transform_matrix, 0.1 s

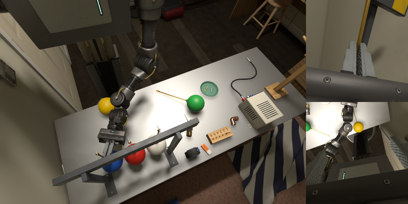R 383 -52 773, 0 0 -100, 0 -100 0, 110. L 534 -51 219, 88 -39 28, -40 -91 1, 5. Camera 677 86 915, -42 15 -90, 29 96 2
right matrix: 1.000 0.000 0.000 0.383 0.000 -1.000 0.000 -0.052 0.000 0.000 -1.000 0.773; gripper: 0.110
left matrix: -0.251 -0.404 0.879 0.534 0.122 -0.915 -0.386 -0.051 0.960 0.011 0.279 0.219; gripper: 0.005

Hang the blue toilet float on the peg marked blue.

left matrix: -0.270 -0.404 0.874 0.539 0.126 -0.915 -0.384 -0.050 0.955 0.006 0.298 0.217; gripper: 0.000
